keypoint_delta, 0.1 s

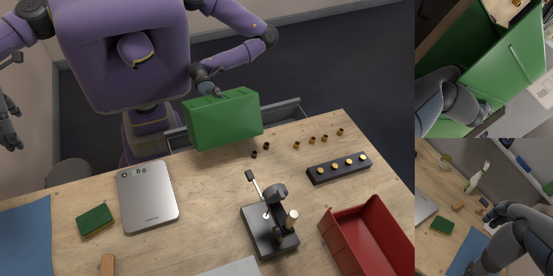R -458 525 422, -1 100 0, 31 0 -95, 83, tips 17 -11 104, 26 92 107, 7 92 107. L 35 671 656, 24 -65 -72, -21 -76 62, 0, tips 17 -32 104, 26 -45 105, 7 -45 105. Camera 848, -1 80 60, 100 1 0

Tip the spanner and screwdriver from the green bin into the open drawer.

R500500500 L499503502499495504500494504t501478489i500516490m500509495
